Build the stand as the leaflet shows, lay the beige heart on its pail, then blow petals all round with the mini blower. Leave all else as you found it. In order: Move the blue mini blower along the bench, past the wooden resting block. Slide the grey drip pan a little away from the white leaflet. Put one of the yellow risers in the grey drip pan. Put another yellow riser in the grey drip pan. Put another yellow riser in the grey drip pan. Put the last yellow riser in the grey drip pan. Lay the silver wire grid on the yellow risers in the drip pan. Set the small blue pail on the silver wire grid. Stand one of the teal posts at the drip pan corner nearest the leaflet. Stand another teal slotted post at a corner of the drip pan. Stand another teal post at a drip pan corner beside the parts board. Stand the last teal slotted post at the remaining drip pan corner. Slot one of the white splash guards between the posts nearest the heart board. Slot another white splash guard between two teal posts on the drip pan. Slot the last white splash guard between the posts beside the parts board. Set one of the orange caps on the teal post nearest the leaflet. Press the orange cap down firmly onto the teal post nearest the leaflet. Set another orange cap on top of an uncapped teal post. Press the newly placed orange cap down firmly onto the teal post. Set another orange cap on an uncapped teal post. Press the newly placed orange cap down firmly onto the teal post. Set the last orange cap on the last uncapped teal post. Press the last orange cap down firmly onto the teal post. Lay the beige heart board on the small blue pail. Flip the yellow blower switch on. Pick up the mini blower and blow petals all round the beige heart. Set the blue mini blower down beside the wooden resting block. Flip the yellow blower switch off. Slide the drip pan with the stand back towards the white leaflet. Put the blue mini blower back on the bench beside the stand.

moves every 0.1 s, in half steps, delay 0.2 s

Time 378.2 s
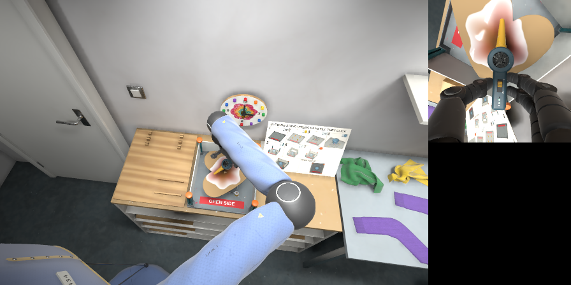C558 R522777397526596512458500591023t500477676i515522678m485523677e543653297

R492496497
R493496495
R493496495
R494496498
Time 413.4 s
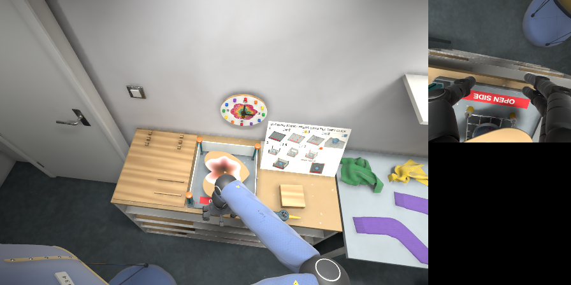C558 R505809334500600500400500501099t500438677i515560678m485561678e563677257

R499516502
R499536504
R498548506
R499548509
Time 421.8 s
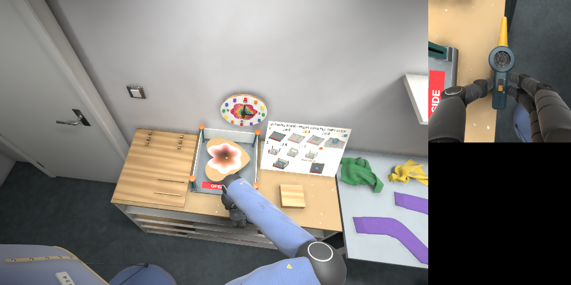C558 R528817336525597498489501401023t500478676i515524678m485524678e561672265

R386490552e452514593
R389490555499498502500e448510593
R396492552
R425504538
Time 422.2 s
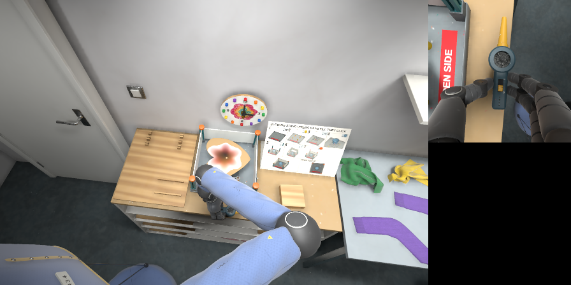C558 R503815346524597498490501401023t500478676i515524678m485524678e551674285

R459520520
R483528507502500501500
R493530503
R497518501
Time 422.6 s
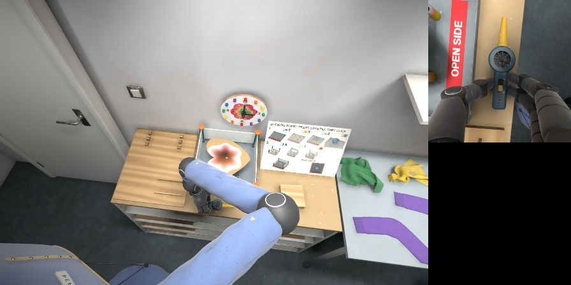C558 R489818353524597498491500400023t500478676i515524678m485524678e541678299

hold
R496496499
hold
hold
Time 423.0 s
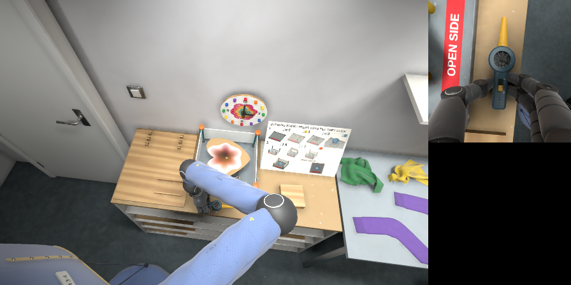C558 R488822353524597499491501400023t500478676i515524678m485524678e541681300

R498500499
R498504499
R497504501
R497504501
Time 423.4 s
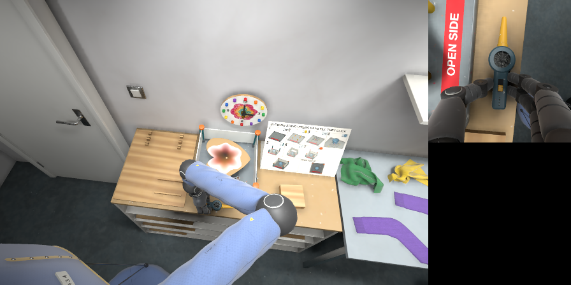C558 R488822353524597499491501400023t500478676i515524678m485524678e541682299

R498496499
hold
hold
hold
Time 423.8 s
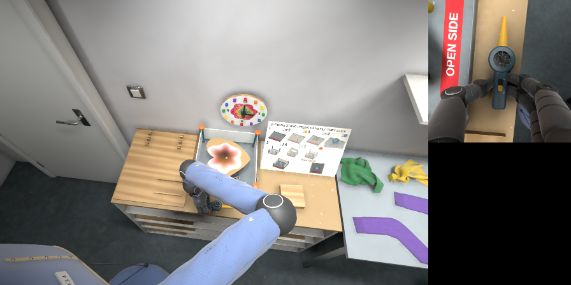C558 R489822353524597499491501400023t500478676i515524677m485523678e540682300

hold
hold
R497498501t500520492i500483494m500482494
Rt500505499i500496499m500496499
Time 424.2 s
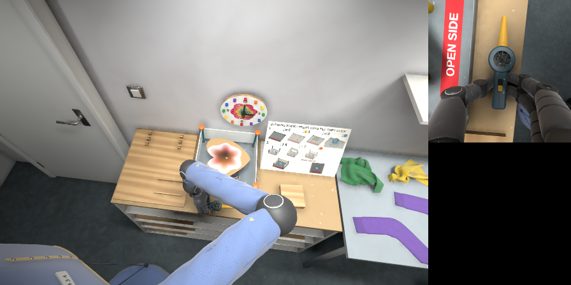C558 R489822353524597499491501400023t500478676i515524677m485523678e541682299

Rt500499500i500501500m500501500
Rt500498500i500502500m500502500
Rt500498499i500503500m500503500
Rt500495499i500505500m500505500
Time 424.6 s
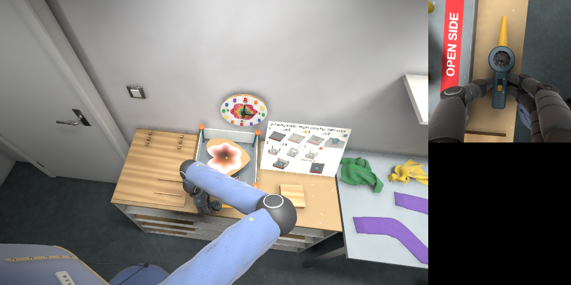C558 R489822353524597499491501400027t500475677i515525678m485525678e541682299

Rt500491500i500507500m500507500
Rt500493500i500505500m500505500
hold
Rt500499500
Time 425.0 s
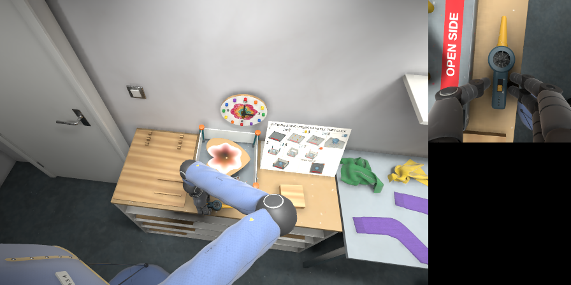C558 R489822353524597499491501400040t500468676i515531678m485531678e541682299

hold
hold
R497476498
R497450498
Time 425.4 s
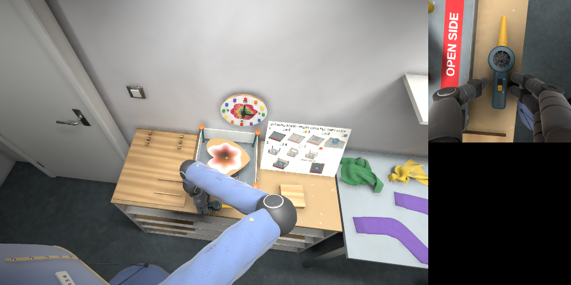C558 R489822353524597499491501400043t500466676i515532678m485532678e541682299

R496422492
R496404485
R494390477e518428481
R492388470
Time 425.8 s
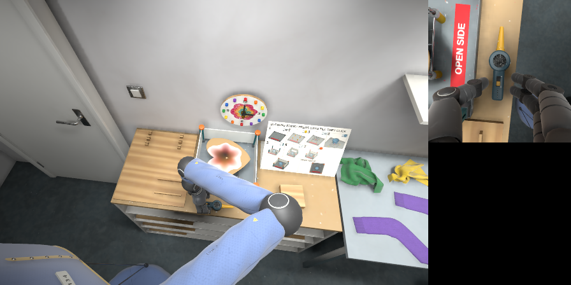C558 R488810352524597499491502400043t500466676i515533678m485532678e542676298

R493390468
R495400472e510434478
R495428479e502432490
R495450487e493432500
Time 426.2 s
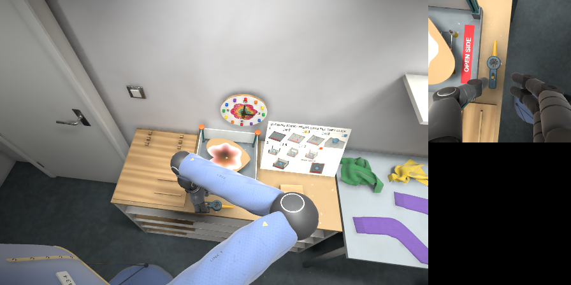C558 R487787346523597500491502400043t500466676i515533678m485532678e547660293

R496474492e494458501
hold
hold
hold
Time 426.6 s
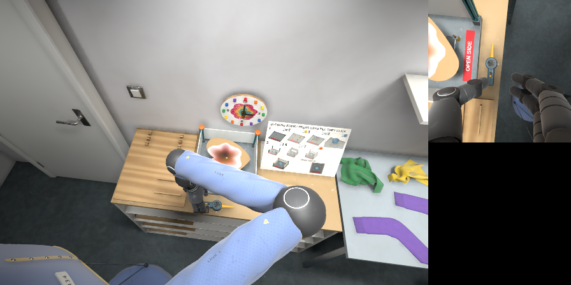C558 R487778343524597499491501400043t500466676i515533678m485532678e546647292

hold
hold
hold
hold
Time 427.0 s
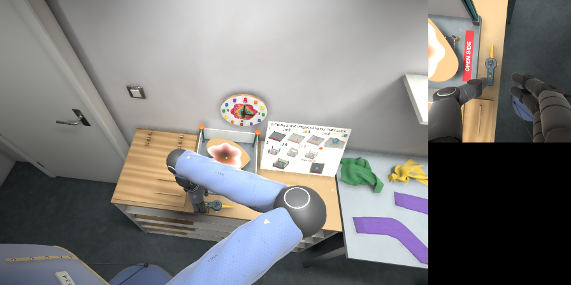C558 R487778343524597499491501400043t500466676i515533678m485532678e546647292

hold
hold
hold
hold
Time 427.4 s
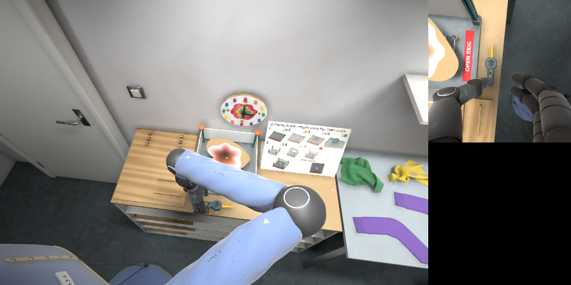C558 R487778343524597499491501400043t500466676i515533678m485532678e546647292

hold
hold
hold
hold
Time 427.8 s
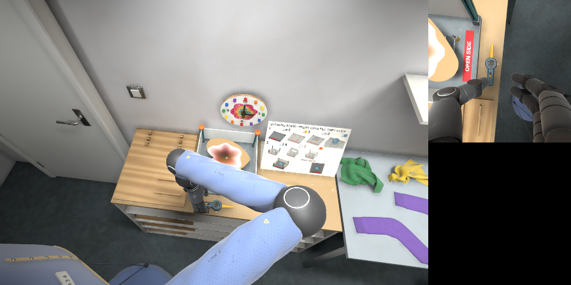C558 R487778343524597499491501400043t500466676i515533678m485532678e546647292

hold
hold
hold
hold
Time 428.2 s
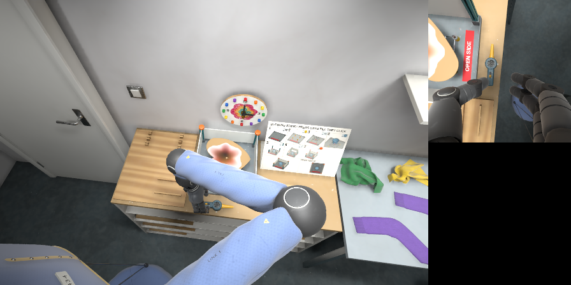C558 R487778343524597499491501400043t500466676i515533678m485532678e546647292

hold
hold
hold
hold
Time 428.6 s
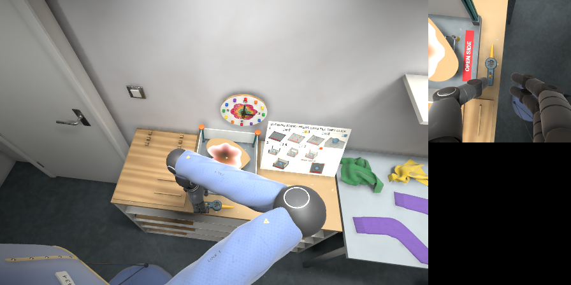C558 R487778343524597499491501400043t500466676i515533678m485532678e546647292

done
